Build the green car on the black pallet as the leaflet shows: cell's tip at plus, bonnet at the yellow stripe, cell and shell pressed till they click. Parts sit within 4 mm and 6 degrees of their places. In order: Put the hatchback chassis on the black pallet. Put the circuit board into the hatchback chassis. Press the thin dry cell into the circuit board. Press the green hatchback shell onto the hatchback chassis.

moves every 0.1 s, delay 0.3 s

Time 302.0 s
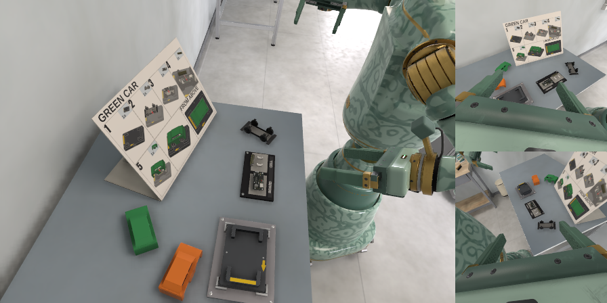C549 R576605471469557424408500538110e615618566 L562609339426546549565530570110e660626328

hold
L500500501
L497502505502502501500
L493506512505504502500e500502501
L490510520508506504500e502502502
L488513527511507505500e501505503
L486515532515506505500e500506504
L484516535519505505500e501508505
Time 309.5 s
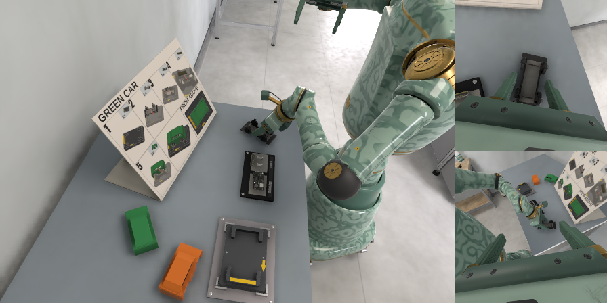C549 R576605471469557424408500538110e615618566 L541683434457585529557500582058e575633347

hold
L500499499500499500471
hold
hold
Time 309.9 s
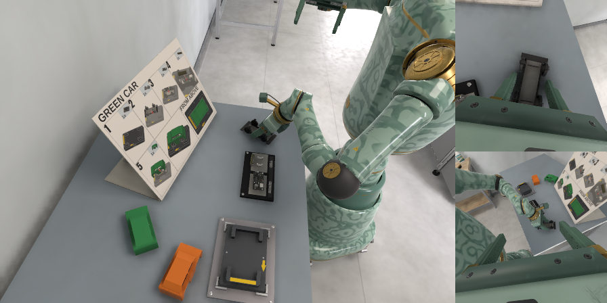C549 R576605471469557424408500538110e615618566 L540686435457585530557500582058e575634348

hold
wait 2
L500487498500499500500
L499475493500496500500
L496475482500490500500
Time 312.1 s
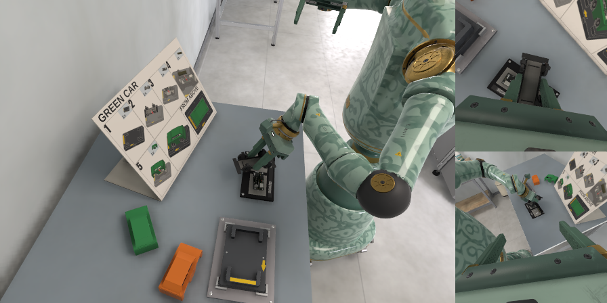C549 R576605471469557424408500538110e615618566 L532670385449585486472500596037e585614326

L494499464499482500500
L494499464500481500500
L495499464500481500500
L495500464500482500500
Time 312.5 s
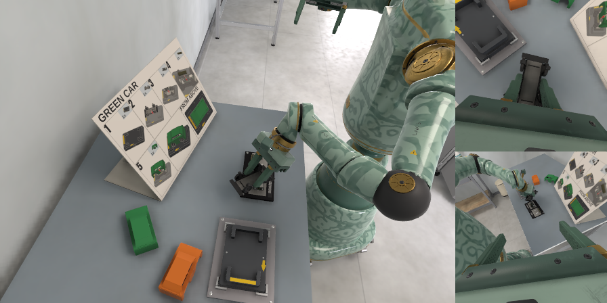C549 R576605471469557424408500538110e615618566 L530669367456585471444500583037e589609322

L495500464499482500500
L495501464499482500500
L495501464500482500500
L495501465500482500500
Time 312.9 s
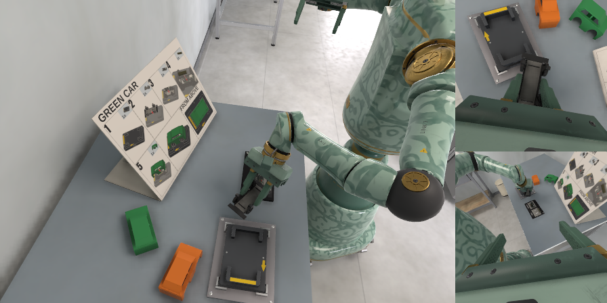C549 R576605471469557424408500538110e615618566 L528669351466585460423499564037e591605319

L495502466500482500500
L495503466500482500500
L496504467499483500500
L497504474499486500500
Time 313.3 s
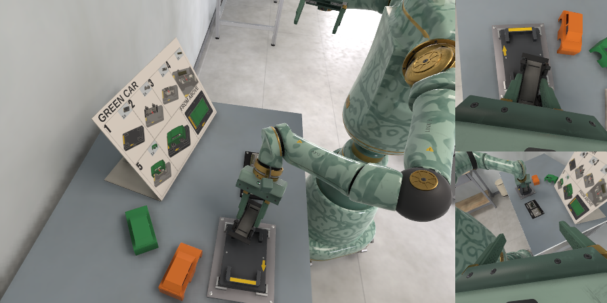C549 R576605471469557424408500538110e615618566 L526669335478585452409500541037e592603319

L497503482500490500500
L499501491500495500500
L500500497
hold
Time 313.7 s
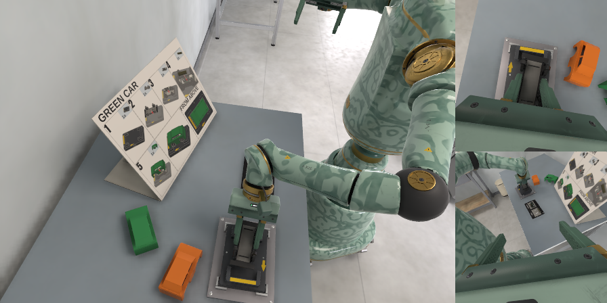C549 R576605471469557424408500538110e615618566 L525671321491585448401500516037e591604319

hold
hold
hold
hold
L502502499500499500500
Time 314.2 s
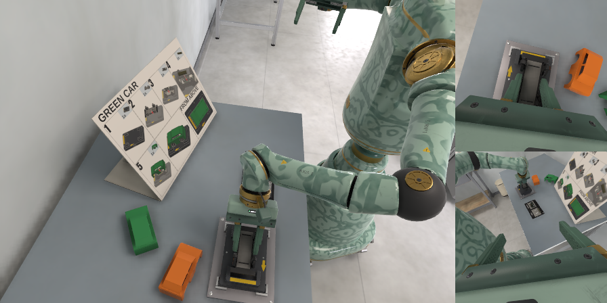C549 R576605471469557424408500538110e615618566 L525672319494585448401500512037e591604319

L503505499
L502511499
L501515500
L501514501
L501510500
L500505500
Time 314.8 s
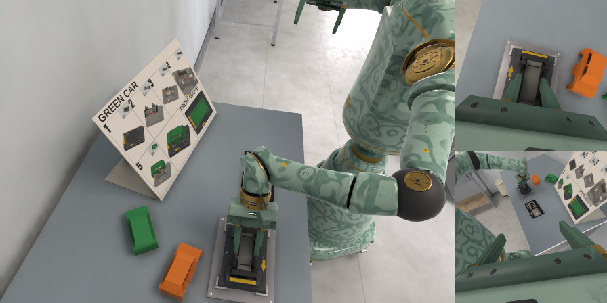C549 R576605471469557424408500538110e615618566 L525675319494585447401500511037e591605320

hold
hold
hold
L500501500500500500519
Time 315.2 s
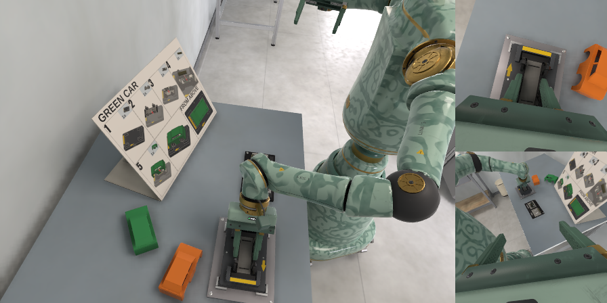C549 R576605471469557424408500538110e615618566 L526679319494585447401500511037e590607320

hold
hold
hold
hold
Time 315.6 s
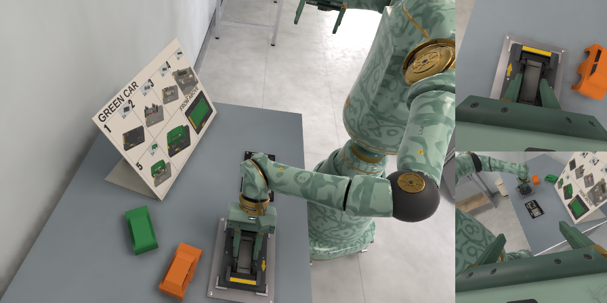C549 R576605471469557424408500538110e615618566 L526679319494585447401500511046e590607320

hold
L501483503
L502467507
L502459509500501500500
L502459511501503499508
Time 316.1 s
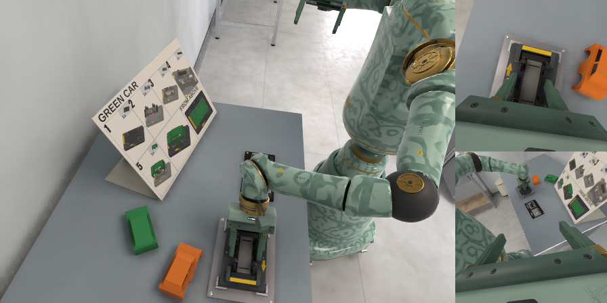C549 R576605471469557424408500538110e615618566 L526679319494585447401500511056e590607320

L502471512502508497500
L502485513503514495500
L503493516504517494500
L504495518504517494500
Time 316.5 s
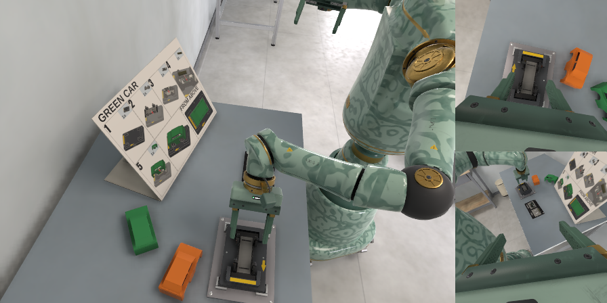C549 R576605471469557424408500538110e615618566 L526662323493585449401501515064e592601318

L505496520504516494500
L505497522505516494500
L505499524505517495500
L505500525504517495500
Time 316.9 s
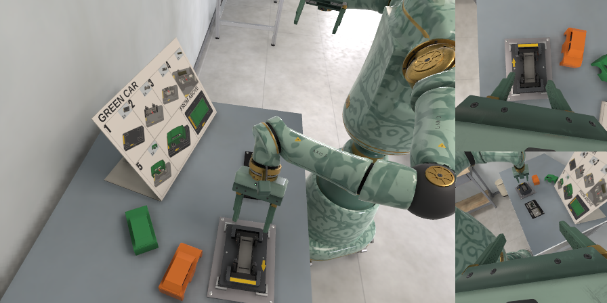C549 R576605471469557424408500538110e615618566 L527659331488589456408507539064e594598317

L506502526504517494500
L506503527504517494500
L506503527504516494500
L506504527505516495500
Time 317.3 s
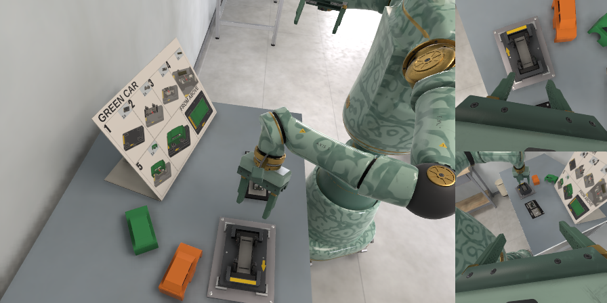C549 R576605471469557424408500538110e615618566 L529659342486593466422511562064e594598317

L506505528505517495500
L507506527504517494500
L507507527504517494500
L507509526504517495500
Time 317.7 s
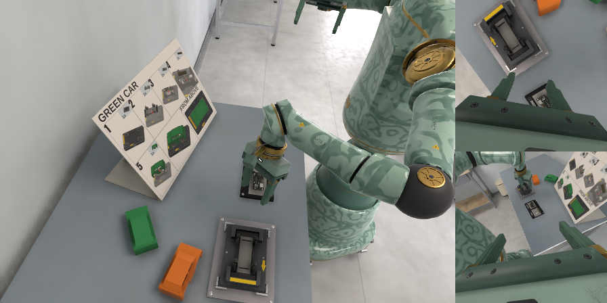C549 R576605471469557424408500538110e615618566 L530661354486596476441511580064e592601318

L506510525505516495500e493507506
L506510523505516494500
L506511522504517494500
L506512521504517495500
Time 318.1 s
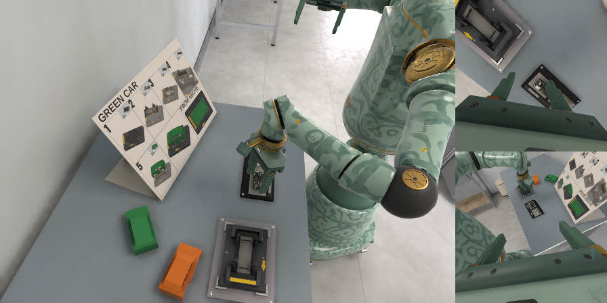C549 R576605471469557424408500538110e615618566 L532664364488598484462510592064e588605321

L506513518504516495500
L505513515504515495500
L504511511504513495500
L502507507503510497500
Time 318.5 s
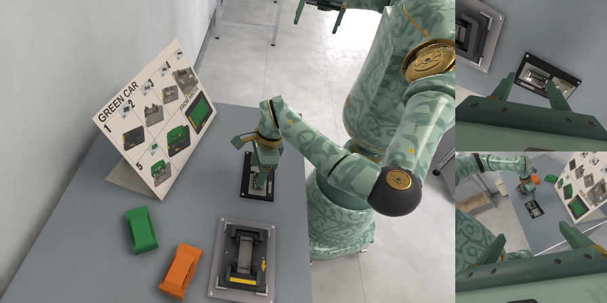C549 R576605471469557424408500538110e615618566 L535670375494600495490505599064e585609324

L501503503501505499500
L501501501
hold
hold
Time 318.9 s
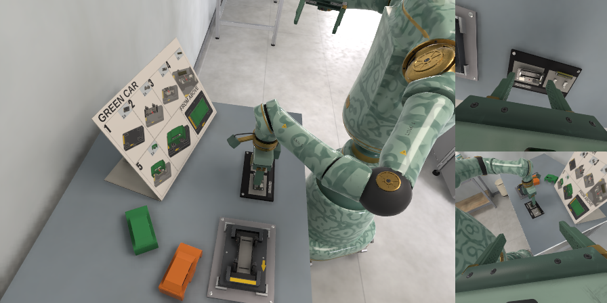C549 R576605471469557424408500538110e615618566 L536674379500600500508500600064e584613326

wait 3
L501507499500500501500
L502515499501499502500
L502516499
L501512499
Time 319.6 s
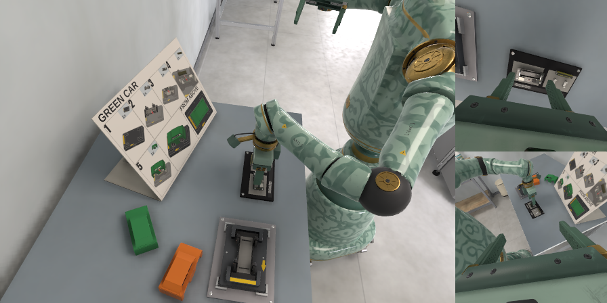C549 R576605471469557424408500538110e615618566 L536675379500600500508500600064e584613326

L501506500
hold
hold
L500500500500500500476
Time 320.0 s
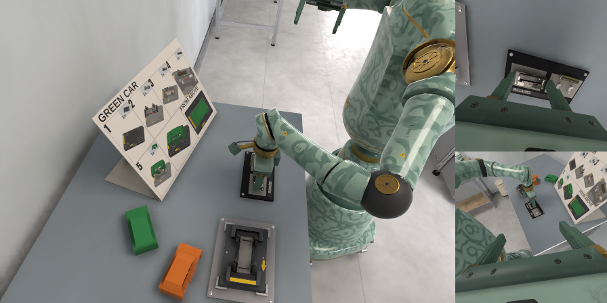C549 R576605471469557424408500538110e615618566 L536681379498600500507500600064e585615326

hold
hold
hold
hold
hold
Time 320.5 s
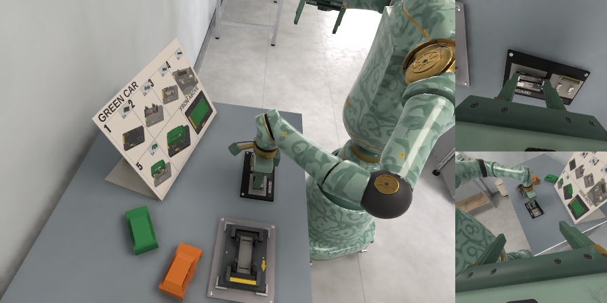C549 R576605471469557424408500538110e615618566 L536681379498600500507500600050e585615326

L501489500
L501479500
L500475500
L500478500500497500500
L500486499500481500500
L500495500500464499500
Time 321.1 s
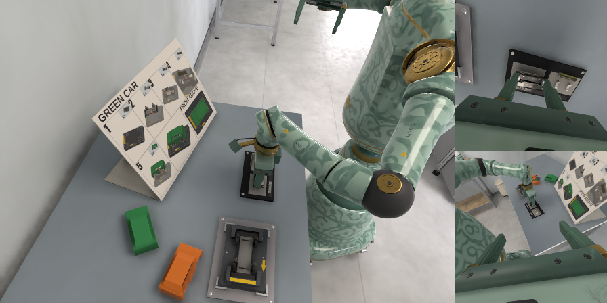C549 R576605471469557424408500538110e615618566 L536677379498600501507500600050e585613325

L500499500501457499500
L500500500501456500500
L500500500501455500500
L501500500501455500500
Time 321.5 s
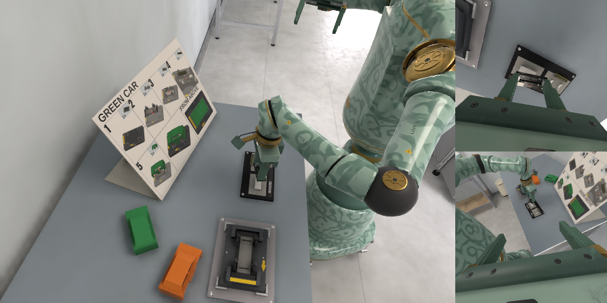C549 R576605471469557424408500538110e615618566 L536670379498600500479499598050e584610325

L501499500501456500500
L501499500501456500500
L500500500501455499500
L500500500501455499500
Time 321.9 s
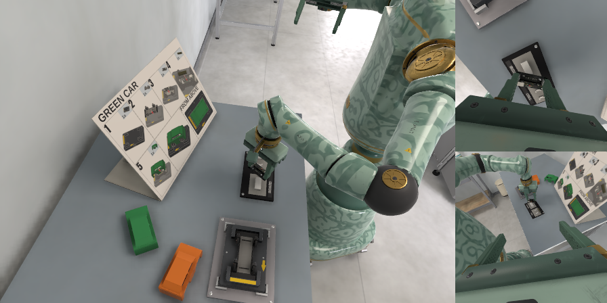C549 R576605471469557424408500538110e615618566 L536671379498600500422498563050e584609325

L500499500501455500500
L500499498500457500500
L498495487500468500500
L495492476500479500500
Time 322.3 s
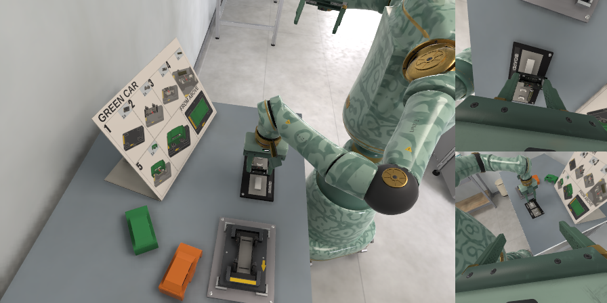C549 R576605471469557424408500538110e615618566 L536671379498600501400498500050e584609325

L494491468501482499500
L494493464500481499500
L493495464500481500500
L492496464500482500500
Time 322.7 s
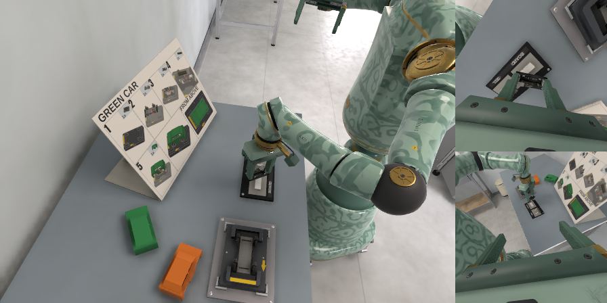C549 R576605471469557424408500538110e615618566 L535669374498600500412498452050e586605322

L492496463500482500500
L493497463500481500500
L493498463500481500500
L492498463499482499500
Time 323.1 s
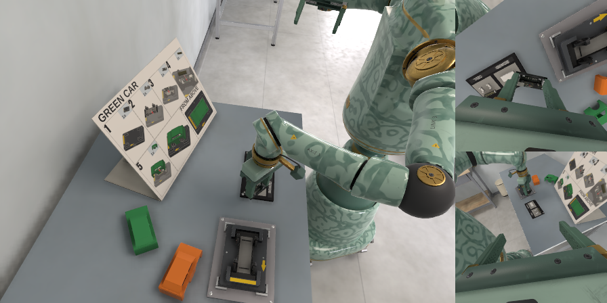C549 R576605471469557424408500538110e615618566 L533666358499600500429499429050e592599318

L492499464500482499500
L492501464500481500500
L493503464500481500500
L494504465499483500500
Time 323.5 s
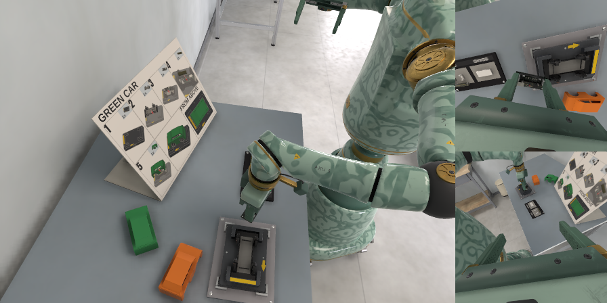C549 R576605471469557424408500538110e615618566 L530665341500600500452500412050e596595316

L494505472499486500500
L496505481500489500500
L498503491
L500501497
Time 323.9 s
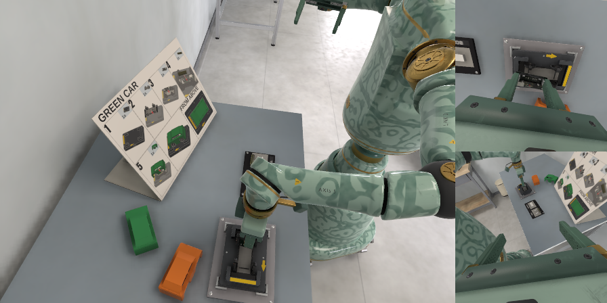C549 R576605471469557424408500538110e615618566 L528666325500600500478500402050e597594315

hold
hold
hold
hold
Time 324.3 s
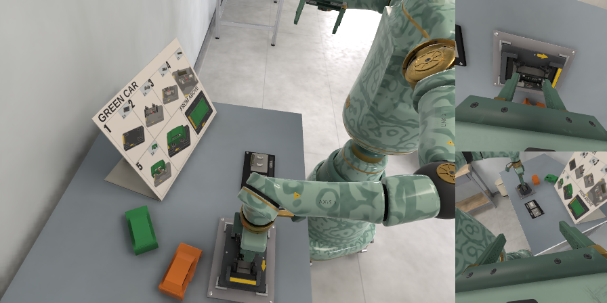C549 R576605471469557424408500538110e615618566 L527668320500600500488500401050e596595316

hold
L500507501500499500500
L500515501
L500518500
L500515499
L501508500500499500500
L501502501
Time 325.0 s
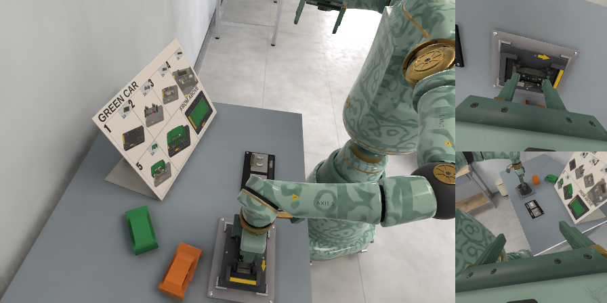C549 R576605471469557424408500538110e615618566 L527671320500600500488500401050e596597316

hold
hold
hold
hold
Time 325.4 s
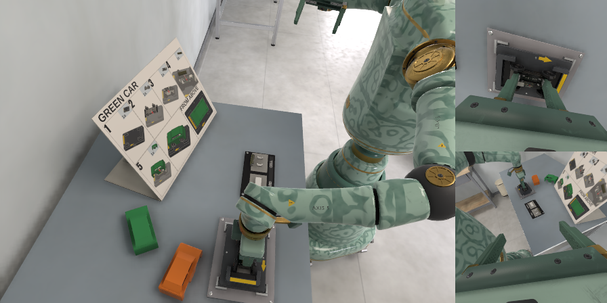C549 R576605471469557424408500538110e615618566 L527676320501600500489500401050e595598317

hold
L500502499
L500504499499501499500
L500505500
L500504500
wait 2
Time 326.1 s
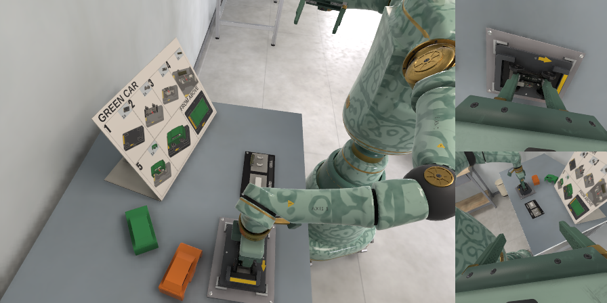C549 R576605471469557424408500538110e615618566 L527676320501600500489500401050e594599317

hold
L501500500500500500514
L501500500500500500512
hold
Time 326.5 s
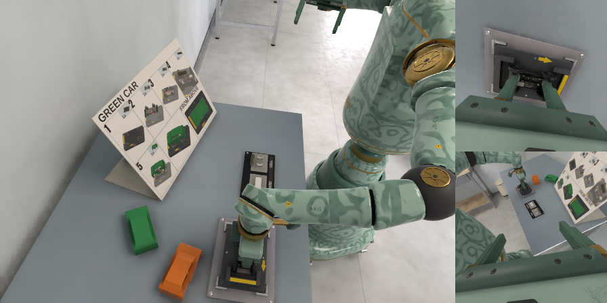C549 R576605471469557424408500538110e615618566 L527677320501600499488499401050e594599317

L500500500
hold
hold
L500486500
L500473500
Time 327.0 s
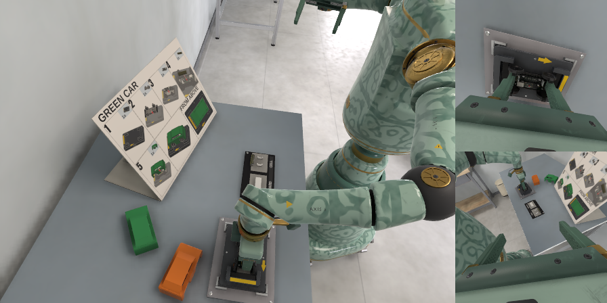C549 R576605471469557424408500538110e615618566 L527678320502600499488499401062e594599317

L500469500
L500473500
L500484500
hold
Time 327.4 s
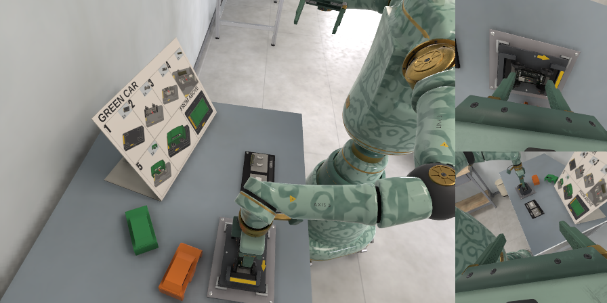C549 R576605471469557424408500538110e615618566 L527670320501600499488499401062e595597316

L501499500
L501500500500500500464
hold
hold
